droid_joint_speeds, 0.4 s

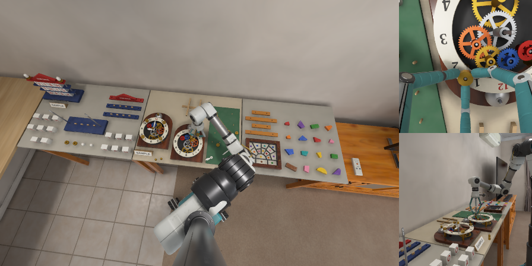R joints 0 27 9 109 -151 111 173, 393 -326 84, 0 0 -100, 99 16 0, 20, tips 0 -16 199, 14 9 199, -14 8 199. Torso joints 507. Base. Head -39 67. Camera 20 -46 1228, 30 -24 -92, -62 -78 0

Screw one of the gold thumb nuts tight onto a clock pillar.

[0.03, 0.31, -0.27, -0.06, 0.31, -0.20, -0.95, 0.85, 0.000, -0.019, 0.003, 0.018, 0.013, 0.005, -0.018, 0.013, 0.003, 0.000, 0.000, 0.000, 0.000, 0.00, 0.00]
